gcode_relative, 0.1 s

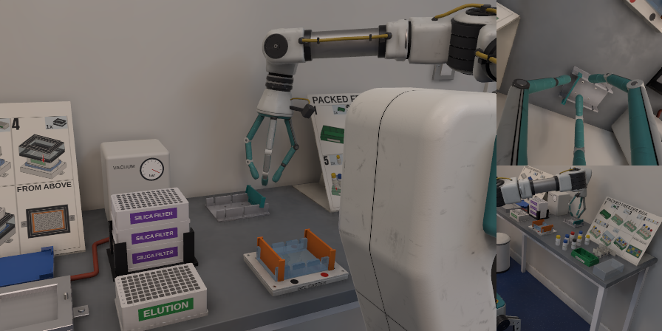R 669 -111 92, -1 10 -99, -2 99 10, 38, tips 0 -24 199, 22 13 199, -22 13 199. Camera -163 280 413, 88 -37 -30, -37 -93 4

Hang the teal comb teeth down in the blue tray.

G91 G1 X3.8 Y0.5 Z-6.8 A0.0 B0.0 C0.0 S25.7
M100 (thumb) 0.0 -8.3 2.7
M100 (index) 10.3 5.8 3.7
M100 (middle) -10.3 5.8 3.7
